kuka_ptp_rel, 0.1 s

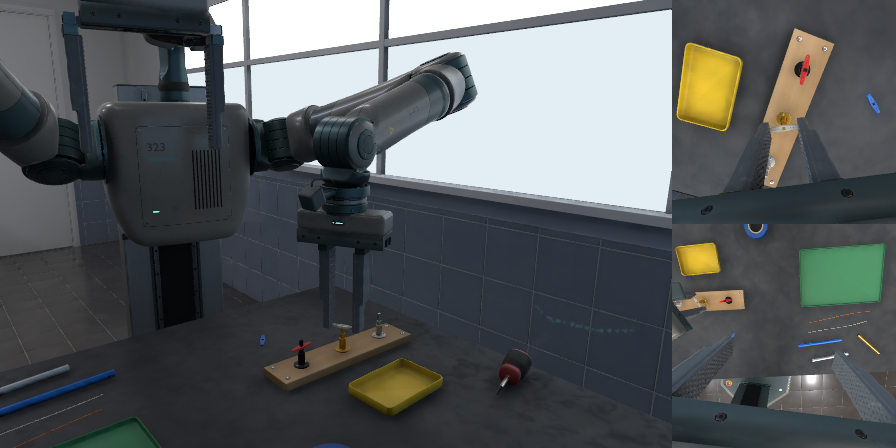R joints 128 26 -102 86 -57 98 -121, 589 -129 325, 0 0 -100, 0 -100 0, 128. L joints 111 27 -114 102 106 -73 18, 596 116 58, 0 -1 -100, -77 -63 0, 35. Torso joints 627. Camera 1199 -223 357, -86 46 -22, 47 88 0

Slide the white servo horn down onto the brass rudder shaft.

L: PTP_REL {A1 -0.19, A2 -0.08, A3 -0.03, A4 -0.18, A5 -0.12, A6 0.08, A7 -0.05}
L: GRIP(25.8)
